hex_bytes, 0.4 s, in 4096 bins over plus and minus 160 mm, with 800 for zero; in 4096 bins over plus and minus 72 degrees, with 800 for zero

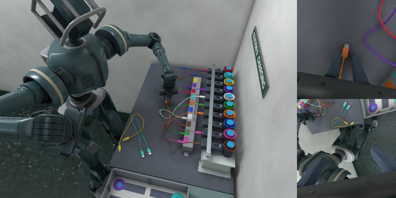R -210 542 420, 3 81 59, -30 57 -76, 110. L 109 968 1005, -2 98 20, 99 -1 12, 25. Base. Camera 1012, -1 69 72, 100 1 0

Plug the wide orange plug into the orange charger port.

8008008008008008000007F67D88FC800800800C53800800800
